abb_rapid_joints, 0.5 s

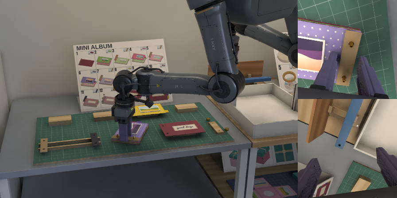R joints -31 -3 4 142 2 -101 -97, 278 -262 192, 18 0 -98, -98 0 -18, 94. L joints -23 -7 14 113 24 -89 -9, 269 342 35, 0 0 -100, -51 86 0, 35. Torso joints 662. Base. Camera -705 1205 702, 65 -66 -37, -71 -70 -1
T_ROB_R: MoveAbsJ [-30.7,-2.9,3.7,141.8,2.1,-100.8,-96.6], vmax, fine, tool0;
T_ROB_R: g_MoveTo 94.0;
T_ROB_L: MoveAbsJ [-22.9,-6.5,14.2,112.7,24.5,-88.6,-9.3], vmax, fine, tool0;
T_ROB_L: g_MoveTo 35.0;
Set_torso [662.1];
Set_base [0.0,0.0,0.0];

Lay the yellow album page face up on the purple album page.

T_ROB_L: MoveAbsJ [-23.6,-5.2,13.0,114.9,24.9,-90.7,-8.1], vmax, fine, tool0;
Set_base [-0.1,0.0,0.0];
